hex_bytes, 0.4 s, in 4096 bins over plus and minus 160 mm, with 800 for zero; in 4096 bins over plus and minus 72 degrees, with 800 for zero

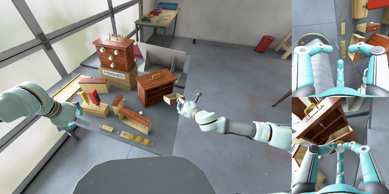R 213 558 469, -24 47 85, 60 76 -25, 17, tips 0 -17 144, 14 8 145, -14 8 144. L -291 461 279, 12 95 29, -13 -28 95, 43, tips 0 30 133, 25 -15 132, -26 -15 133. Base. Head -4 47. Camera 1511, 0 73 68, 100 0 0

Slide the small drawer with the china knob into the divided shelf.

88984786197383E7C4D8B8008008008008008008008008007FC800800800800800B23800800800800800800800800800800800800800800
